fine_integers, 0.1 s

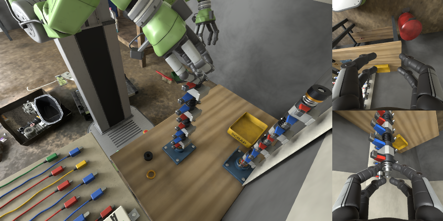R 553 13 1097, 52 52 -67, -70 71 0, 20, tips 18 -19 146, 18 18 146, -18 11 144, -18 -11 144. L 293 438 940, 44 -10 -89, 21 98 0, 50, tips 19 33 147, 18 -33 147, -18 -33 147, -18 33 147. Base. Camera 708 -250 1285, -46 48 -75, 68 74 5
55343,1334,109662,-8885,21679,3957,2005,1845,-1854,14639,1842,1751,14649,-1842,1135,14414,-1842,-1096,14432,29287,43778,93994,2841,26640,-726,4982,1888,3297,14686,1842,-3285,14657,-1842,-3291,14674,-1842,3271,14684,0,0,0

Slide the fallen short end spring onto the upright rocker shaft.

55354,1333,109684,-8880,21687,3948,2166,1844,-1977,14646,1842,1865,14645,-1842,1179,14458,-1842,-1129,14445,29294,43795,93979,2841,26633,-728,4967,1888,3313,14690,1842,-3258,14665,-1842,-3315,14695,-1842,3293,14688,6,5,-2
